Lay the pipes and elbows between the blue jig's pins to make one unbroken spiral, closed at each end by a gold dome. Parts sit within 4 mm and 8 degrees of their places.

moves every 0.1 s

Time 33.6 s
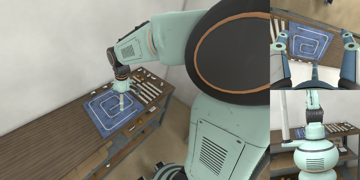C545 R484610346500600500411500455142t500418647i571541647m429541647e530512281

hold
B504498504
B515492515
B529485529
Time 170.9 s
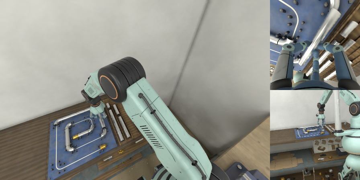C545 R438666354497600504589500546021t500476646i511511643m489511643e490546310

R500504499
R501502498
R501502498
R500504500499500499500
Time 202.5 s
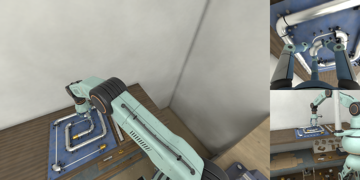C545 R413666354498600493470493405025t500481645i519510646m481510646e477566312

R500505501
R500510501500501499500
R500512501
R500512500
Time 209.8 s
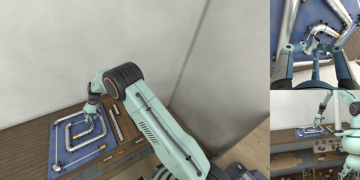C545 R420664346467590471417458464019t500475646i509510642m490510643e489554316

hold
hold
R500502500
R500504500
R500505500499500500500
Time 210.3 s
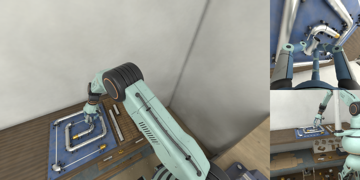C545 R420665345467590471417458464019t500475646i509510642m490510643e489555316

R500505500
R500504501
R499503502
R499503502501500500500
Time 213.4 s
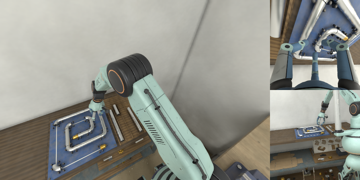C545 R432661354473595487416470456043t500471647i526514647m474515647e495546314

R537503526506500489500
R538504526506500488500
R537505526506500488500
R533508524505500490500
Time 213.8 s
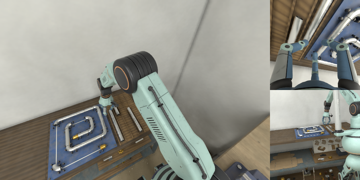C545 R449663366489599495412488454043t500470647i526514647m474515647e499546317

R528511520504500491500
R521510515503500493500
R514507510503500495500
hold
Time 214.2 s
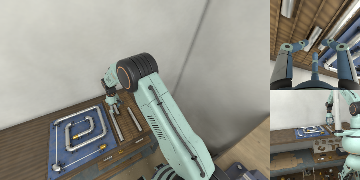C545 R459667373499600500411499454043t500470647i526514647m474515647e500548320

R502501501
hold
hold
R500505500
R500510500
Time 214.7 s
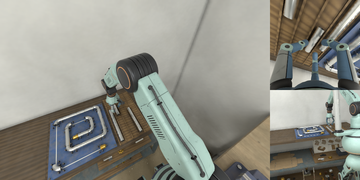C545 R460668373500600500411500454043t500470647i526514647m474515647e499549320

R500513500
R500513500
R500511500
R500508500
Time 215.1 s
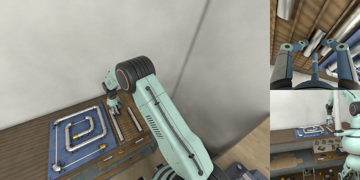C545 R460673373500600500411500454043t500470647i526514647m474515647e498552322

R500505500
hold
R500501500
Rt500507500i495497500m505497500
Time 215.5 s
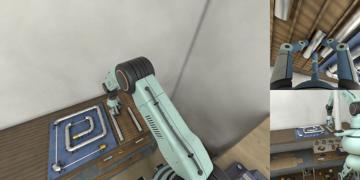C545 R460674373500600500411500454043t500471647i526514647m474515647e498553322

Rt500503499i497499499m502498499
Rt500508497i491496497m508495497
Rt500511495i486492494m514492494
Rt500513496i486491494m515491494
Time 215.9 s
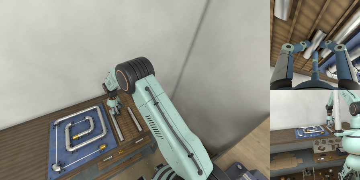C545 R460674373500600500411500454026t500476645i516511644m484511644e498553322

Rt500511496m511493495
Rt500512496
Rm505493497
hold
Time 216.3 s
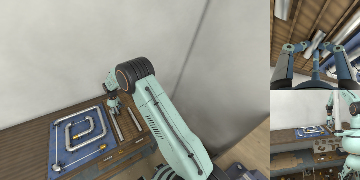C545 R460674373500600500411500454022t500476646i512511643m488511643e498553322

R500499500
R500495500
R500489500
R498482499500499500500
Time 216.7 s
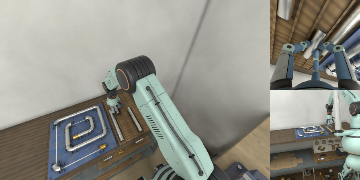C545 R460671373500600501411500454022t500476646i512511643m488511643e499551322

R495477498500497500500
R489475495500492500500
R482477492499487501500
R474485489499482501500
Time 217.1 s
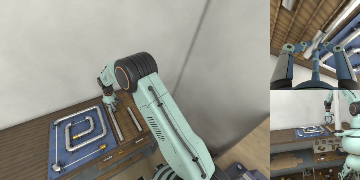C545 R453661370499600500419499441022t500476646i512511643m488511643e499546318

R469493487500478501500
R465498486500475501500
R463499485500473502500
R463500484500473502500
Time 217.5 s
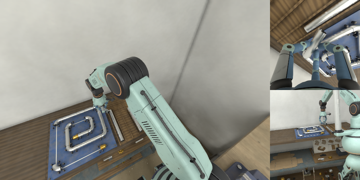C545 R438660364497600499447498415022t500476646i512511643m488511643e492549314

R463499485500474502500
R463499485500473502500
R463500484500473502500
R463500485500474502500
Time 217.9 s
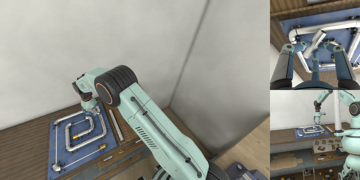C545 R422660357496600498485497401022t500476646i512511643m488511643e485554312

R463500485501473502500
R462503484501473502500
R464505484501474502500
R468507487501477502500
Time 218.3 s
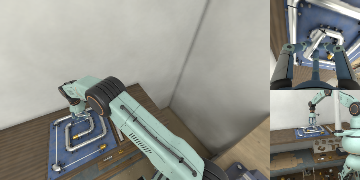C545 R406661350494600497526499403022t500476646i512511643m488511643e476563308

R471508488501480502500
R479506491500485502500
R487504495500490502500
R494501498
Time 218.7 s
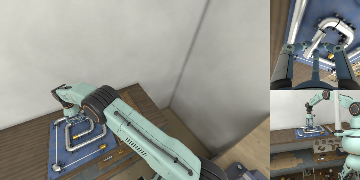C545 R397664347493600496545500411022t500476646i512511643m488511643e471571307

hold
R500500500
hold
hold
